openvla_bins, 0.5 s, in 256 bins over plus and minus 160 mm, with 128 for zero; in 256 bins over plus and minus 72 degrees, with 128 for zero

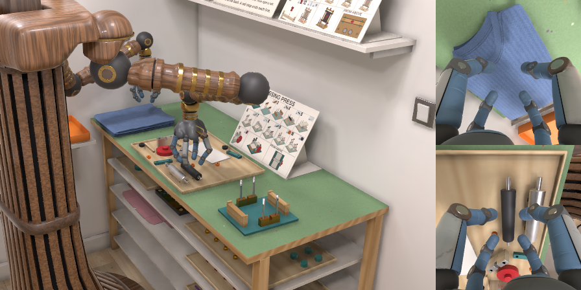R -109 60 2251, -1 92 39, -97 -11 23, 62, tips 0 -41 179, 41 0 178, 0 41 178, -41 -1 179. L -349 -237 2757, -1 92 40, 63 32 -71, 70, tips 0 45 179, 45 0 179, 0 -45 179, -45 0 179. Base. Camera 1030, 1 -92 -40

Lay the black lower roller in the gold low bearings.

127 137 132 128 127 128 81 128 128 128 128 128 128 128 128 128 128 128 128 128 128 128 128 128 128 91 128 128 128 128 128 128 128 128 128 128 128 128 128 128 128
